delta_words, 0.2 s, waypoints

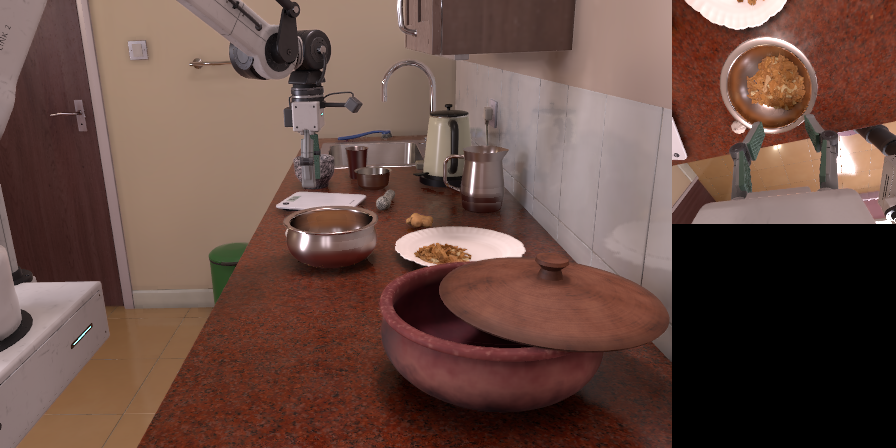R -59 269 1181, 0 100 0, -12 0 -99, 61. Base. Camera 452, -1 30 95, 100 4 0

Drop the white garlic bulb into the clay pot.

R left 16 down 2 away 46 cw 11 open 4 B500500500
